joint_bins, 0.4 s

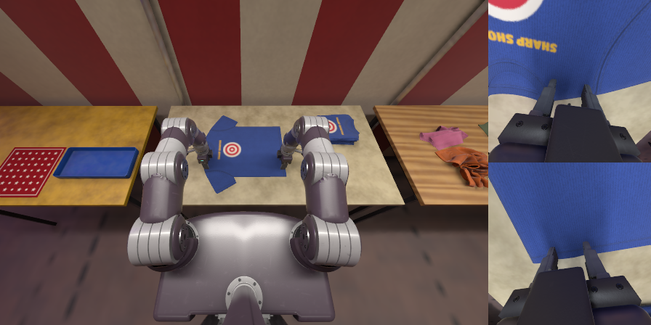R joints 4 79 12 66 1 24 -94, 519 -219 15, 0 0 -100, 100 0 0, 49. L joints 3 78 15 61 1 26 -94, 520 213 14, -1 -1 -100, -100 0 1, 49. Torso joints 854. Base. Head 0 60. Camera 10 -1 912, 50 0 -87, 0 -100 0

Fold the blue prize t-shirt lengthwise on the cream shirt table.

128 131 127 125 128 129 128 133 128 128 128 127 128 129 128 133 128 128 128 128 128 128
